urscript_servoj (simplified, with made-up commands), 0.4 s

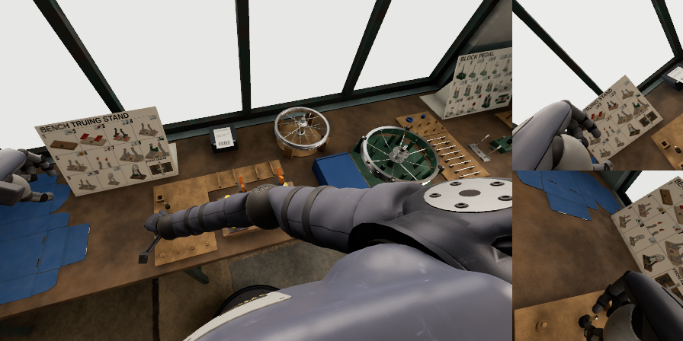R joints 41 -11 -93 39 15 -31 56, 489 151 46, 0 0 -100, 84 54 0, 8, tips 15 30 125, 15 63 125, 6 43 75, -10 40 66, -21 39 60. L joints 22 40 -9 130 39 -87 20, 504 238 458, 21 -4 -98, -94 25 -21, 21, tips 15 -22 124, 15 -72 125, 7 -43 74, -10 -40 66, -21 -39 59. Torso joints 904. Base. Head -27 57. Camera 113 -32 852, 49 -25 -84, -45 -89 0
right: servoj([0.7089, -0.1876, -1.6225, 0.6885, 0.2549, -0.5469, 0.9729])
right: rq_move(234)
right: set_thumb([0.015, 0.030, 0.125])
right: set_index([0.015, 0.063, 0.125])
right: set_middle([0.006, 0.043, 0.075])
right: set_ring([-0.010, 0.040, 0.066])
right: set_little([-0.021, 0.039, 0.060])
left: servoj([0.3849, 0.6946, -0.1513, 2.2709, 0.6875, -1.5215, 0.3446])
left: rq_move(200)
left: set_thumb([0.015, -0.022, 0.124])
left: set_index([0.015, -0.072, 0.125])
left: set_middle([0.007, -0.043, 0.074])
left: set_ring([-0.010, -0.040, 0.066])
left: set_little([-0.021, -0.039, 0.059])
set_torso([0.904])
set_base([0.000, 0.000, 0.0000])
set_head([-0.4701, 0.9915])

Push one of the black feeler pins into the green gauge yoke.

right: servoj([0.7084, -0.1893, -1.6222, 0.6856, 0.2541, -0.5458, 0.9735])
right: rq_move(255)
right: set_thumb([0.015, 0.037, 0.125])
right: set_index([0.015, 0.056, 0.126])
right: set_little([-0.021, 0.039, 0.059])
left: rq_move(201)
set_base([0.000, 0.000, -0.0001])
set_head([-0.4679, 0.9910])
